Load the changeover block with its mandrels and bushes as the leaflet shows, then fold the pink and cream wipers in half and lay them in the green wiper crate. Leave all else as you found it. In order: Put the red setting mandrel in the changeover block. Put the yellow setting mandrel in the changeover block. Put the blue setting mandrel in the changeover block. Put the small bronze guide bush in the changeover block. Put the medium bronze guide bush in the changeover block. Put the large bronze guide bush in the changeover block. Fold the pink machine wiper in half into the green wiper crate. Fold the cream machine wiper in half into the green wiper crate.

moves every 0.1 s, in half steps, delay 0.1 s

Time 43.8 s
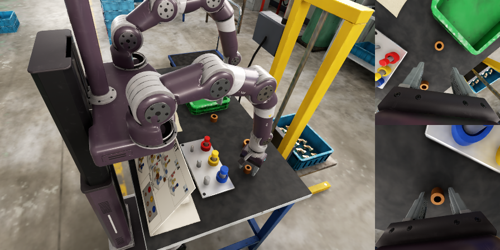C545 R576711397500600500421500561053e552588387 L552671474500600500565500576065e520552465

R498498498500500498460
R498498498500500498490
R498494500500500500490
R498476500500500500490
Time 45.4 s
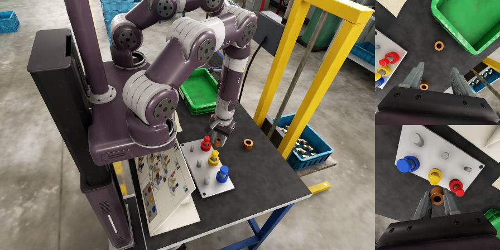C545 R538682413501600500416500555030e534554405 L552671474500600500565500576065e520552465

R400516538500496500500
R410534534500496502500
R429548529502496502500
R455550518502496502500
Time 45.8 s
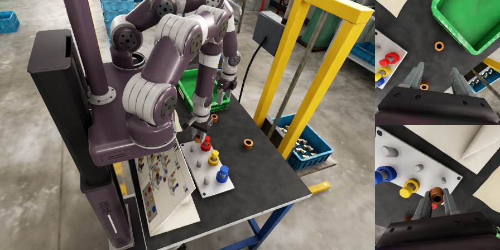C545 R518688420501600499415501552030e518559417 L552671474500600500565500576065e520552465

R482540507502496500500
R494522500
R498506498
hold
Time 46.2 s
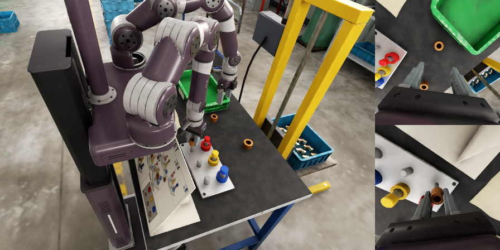C545 R514695422501600500414500550030e514567421 L552672474500600500565500576065e520552465

hold
hold
R498502498
R498508496
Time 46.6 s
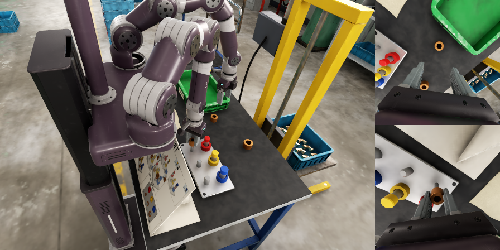C545 R514696422501600500414500550030e514567421 L552671474500600500565500576065e520552465

R498508496
R498508496500500500500
R496508496
R498508496
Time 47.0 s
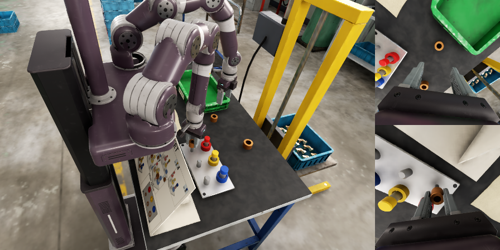C545 R514698421501600500414500550030e514570422 L552671474500600500565500576065e520552465

R498508498
R498510496
R498498498500500500500
R496492498
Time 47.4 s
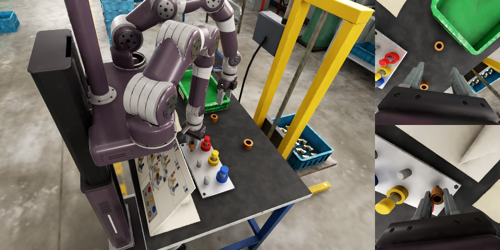C545 R514700421501600500414501550030e514572422 L552672474500600500565500576065e520552465

hold
hold
hold
hold
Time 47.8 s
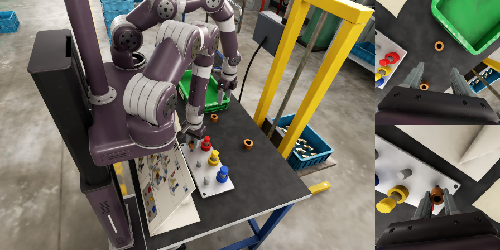C545 R514699421501600500414501550030e514571422 L552671474500600500565500576065e520552465

R496496498
R496490496500500502500
R496482496
R498478498
R500480498
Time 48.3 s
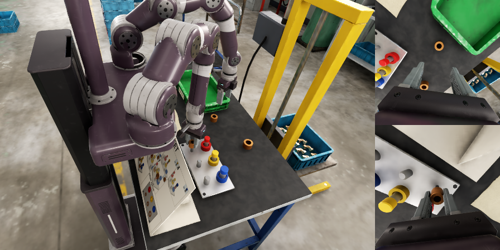C545 R514697421500600500414500550030e514569421 L552671474500600500565500576065e520552465

R500488498
hold
hold
R498500500
R498504500
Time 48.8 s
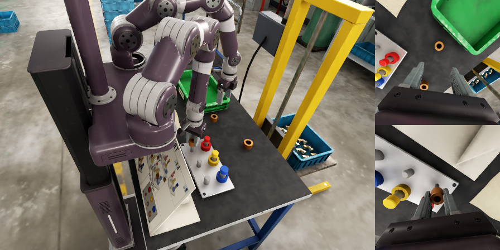C545 R514695421500600500414500550030e514567421 L552671474500600500565500576065e520552465

R500508498
R500510498
R500510498
R500508500
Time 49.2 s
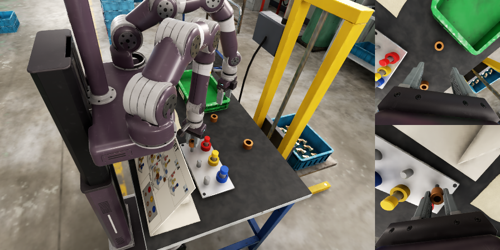C545 R514697421500600500414500550030e514569421 L552671474500600500565500576065e520552465

R498508498
R498508498
R498508498
R498510498
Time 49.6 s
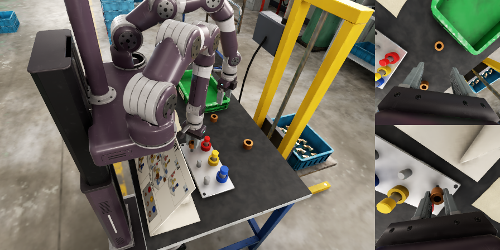C545 R514699421501600501414500550030e515571422 L552671474500600500565500576065e520552465

R496510496
R496508496
R498508496
R498510496
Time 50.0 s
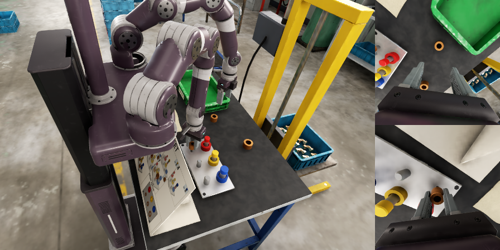C545 R514702421501600501414500550030e515573422 L552671474500600500565500576065e520552465

R496510498
R496510498
R498508496
R498508496
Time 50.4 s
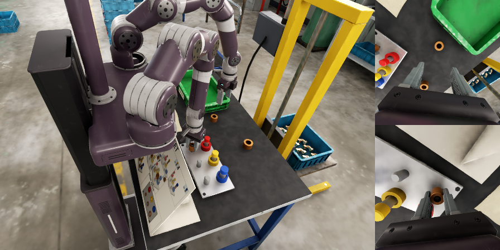C545 R514704421501600500414500550030e515576422 L552671474500600500565500576065e520552465

R496508496
R496506498
hold
R496502496
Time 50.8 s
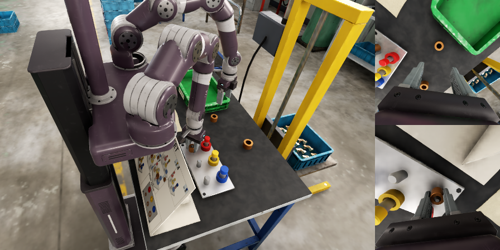C545 R514706421500600500414500550030e515578422 L552671474500600500565500576065e520552465

hold
hold
hold
R496498496498500500523 L494516502500492500500
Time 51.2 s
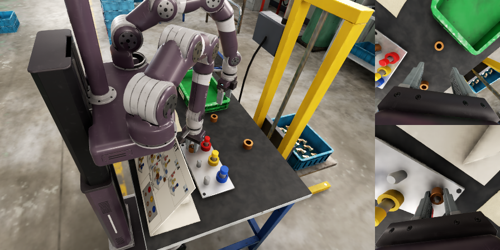C545 R514707421500600500414500550030e515579422 L552671474500600500565500576065e520552465

R496496496 L490538506500484500497
R498478498 L484562509500480500500
R502456498 L481580515500476498500
R510434490500496500500 L479586515500476498500
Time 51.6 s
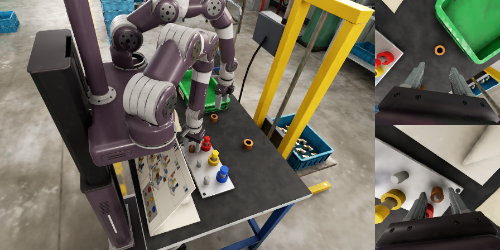C545 R514704421501600500414501550053e515577422 L550682476499600500555500583062e522559467

R523424481500490500503 L481580513500478498500
R544430464500490500500 L486562509500480498500
R562444451498490500500 L490540504500484498500
R575458441498490500500 L494520500502490500500
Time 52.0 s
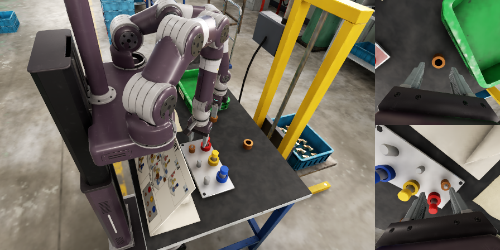C545 R521689416500600500411500545056e519562416 L546698479500600499541501591062e523574471

R579468439500492500500
R579474437500492500500
R579476437498492500504
R577476439498492498500
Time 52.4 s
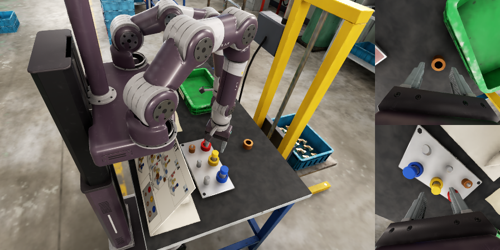C545 R539682403499600500408499539056e533554402 L546700479500600500538500592062e524576471

R575476445498492498500
R550482466
R521490487500498500500
Re541494516
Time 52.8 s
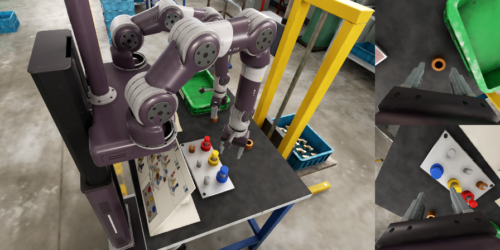C545 R551678394500600500406500534060e541551389 L546700479500600500539500592062e524576471

Re541496520
R508496494
R521494483500498500500
R527490477500496500500
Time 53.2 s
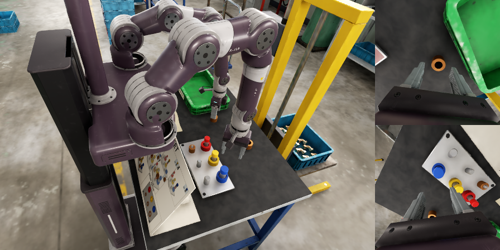C545 R553678393500600500406500534060e541551388 L546700479500600500539500592062e524576471

R531488475500496500500
R531488473500496498503
R544486464500496498500
R564480451498492500500
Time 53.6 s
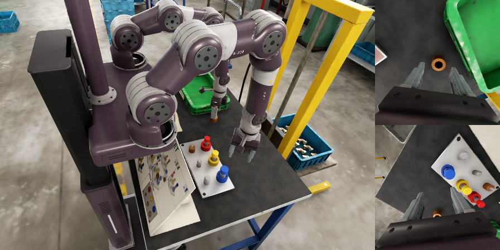C545 R560676387500600500405500531063e544550382 L546700479500600500539500592062e524576471

R575476443498490500500
R579474439500492498500
R577476441500492500500
R573482445498492500500 L498498500
